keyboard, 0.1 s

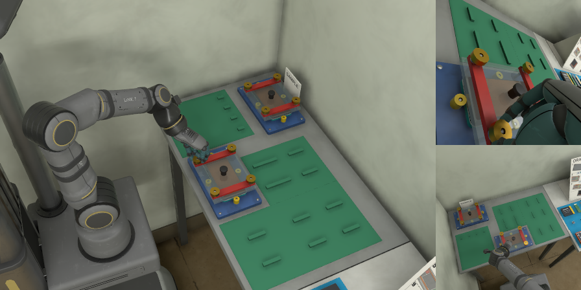R -57 1063 895, 0 100 0, 89 0 -46, 9, tips 8 24 104, 15 54 105, 6 38 53. Base. Camera 1923, 0 75 66, 100 0 0

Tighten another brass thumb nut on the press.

> e1 x9
